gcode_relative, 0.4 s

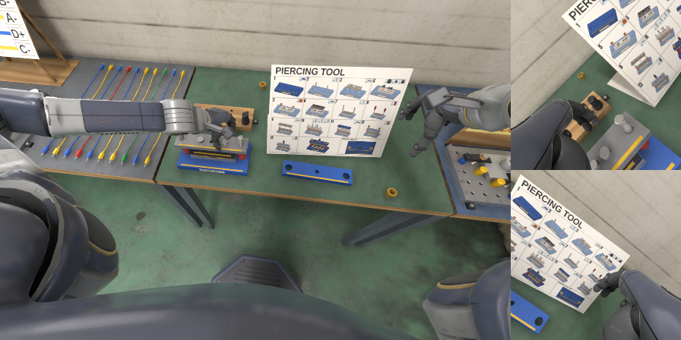R 441 -289 308, 0 0 -100, 100 0 0, 85, tips 15 -3 124, 24 97 126, 6 98 125, -10 40 66, -21 39 60. L 495 163 134, 1 -5 -100, -97 26 -3, 69, tips 15 -5 125, 24 -89 125, 6 -89 125, -10 -40 66, -22 -40 59. Base. Head 8 62. Camera 97 9 695, 46 7 -88, 14 -99 0

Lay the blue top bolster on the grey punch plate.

T1 G91 G1 X22.0 Y23.0 Z-93.3 A4.8 B-0.3 C-0.9 S82.3
T1 M100 (thumb) 0.0 0.5 0.1
T1 M100 (index) 0.1 -0.4 0.0
T1 M100 (middle) 0.0 -1.3 0.0
T1 M100 (ring) -0.2 0.3 -1.3
T2 G91 G1 X-5.5 Y-85.3 Z5.9 A-2.7 B1.2 C4.4 S82.0
